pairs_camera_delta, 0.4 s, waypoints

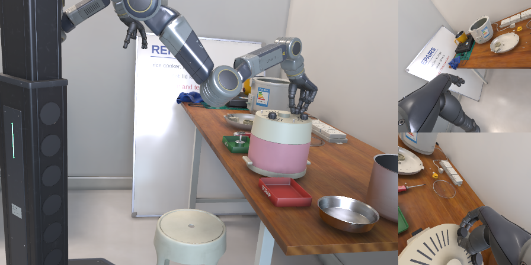R 337 -79 1288, -9 96 27, 80 -9 59, 19, tips 16 31 124, 24 64 125, 6 65 125, -10 42 56, -22 42 51. L -273 -371 1593, -9 96 28, -55 18 -81, 96, tips 15 12 123, 23 -106 124, 6 -106 125, -10 -40 66, -21 -39 60. Base. Camera 460, 9 -96 -28

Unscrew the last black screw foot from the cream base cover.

R: position x=+1 y=+0 z=-1 rotation rx=+4.4 ry=-45.6 rz=-13.1 grip=-15 thumb thumb_x=+0 thumb_y=+16 thumb_z=-5 index index_x=-1 index_y=-6 index_z=-2 middle middle_x=+0 middle_y=-8 middle_z=-3 ring ring_x=+0 ring_y=+1 ring_z=-1 little little_x=+0 little_y=+0 little_z=+0 | L: position x=+0 y=+0 z=+0 thumb thumb_x=+0 thumb_y=+0 thumb_z=+0 index index_x=+0 index_y=+0 index_z=+0 middle middle_x=+0 middle_y=+0 middle_z=+0 ring ring_x=+0 ring_y=+0 ring_z=+0 little little_x=+0 little_y=+0 little_z=+0 | base forward=+0 left=+0 turn_left=+0.0
